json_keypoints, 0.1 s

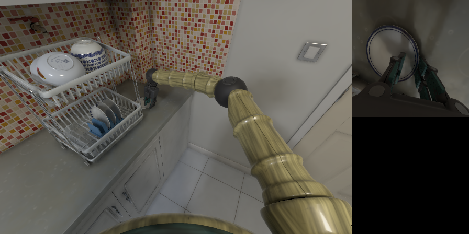R 957 169 884, 13 22 -97, -49 -83 -25, 33. Base. Camera 134 -2 1495, 74 -1 -67, -2 -100 0
{"arm": {"points": [941.8, 142.9, 1000.2, 970.2, 191.1, 890.7, 944.1, 146.7, 877.3]}, "base": [0.0, 0.0, 0.000]}

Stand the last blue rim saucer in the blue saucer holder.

{"arm": {"points": [942.7, 144.0, 998.8, 971.5, 192.2, 889.5, 945.4, 148.0, 876.0]}}
